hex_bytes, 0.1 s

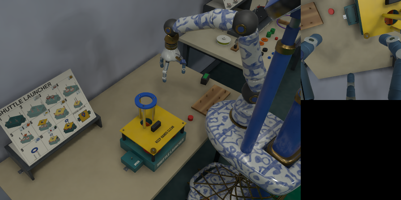R 98 919 1140, 1 100 -1, -100 1 -8, 117, tips 0 -67 147, 57 33 147, -58 33 147. Base. Camera 2022, 0 70 71, 100 0 0

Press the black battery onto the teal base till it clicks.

70370E8018017F78572BC800800800800800800800800800800800800
